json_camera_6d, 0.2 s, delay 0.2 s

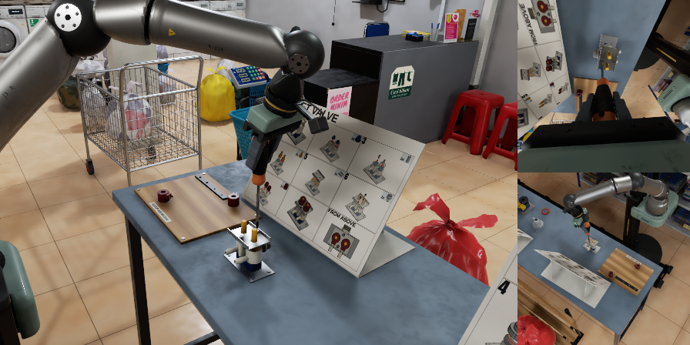R 1 -26 874, -30 74 61, -66 30 -69, 33. Base. Camera 582, 3 -90 -43
{"arm": {"position": [0.001, -0.026, 0.874], "rotation": [0.691, 0.607, -0.393, -0.658, 0.303, -0.689], "gripper": 0.033}, "base": [0.000, 0.000, 0.000]}

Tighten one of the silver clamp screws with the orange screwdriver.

{"arm": {"position": [0.001, -0.024, 0.876], "rotation": [0.692, 0.606, -0.393, -0.657, 0.303, -0.690], "gripper": 0.027}, "base": [0.000, 0.000, 0.000]}
